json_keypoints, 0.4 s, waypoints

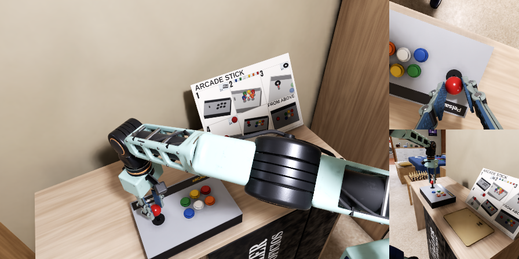R 355 566 121, 0 0 -100, -75 66 0, 33. Base. Camera -114 461 817, 74 -6 -67, -17 -98 -10
{"arm": {"points": [355.4, 566.3, 241.2, 374.9, 548.4, 121.2, 334.9, 583.3, 121.2]}, "base": [0.0, 0.0, 0.000]}

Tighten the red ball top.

{"arm": {"points": [355.3, 566.3, 241.2, 378.7, 545.1, 121.2, 331.0, 586.7, 121.2]}}
